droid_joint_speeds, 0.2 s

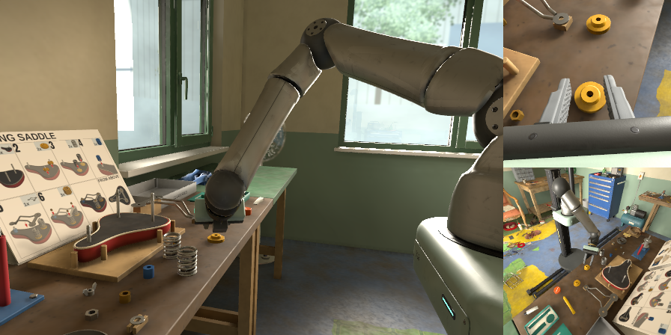R joints 44 63 37 114 -129 72 -32, 553 -263 48, 36 -73 -58, -90 -44 0, 37. Torso joints 556. Base. Camera 269 483 313, 25 -96 -15, -97 -26 3

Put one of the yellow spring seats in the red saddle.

[-0.01, 0.15, -0.07, -0.10, -0.12, 0.00, 0.04, 0.66, 0.008, 0.000, 0.000, 0.00]
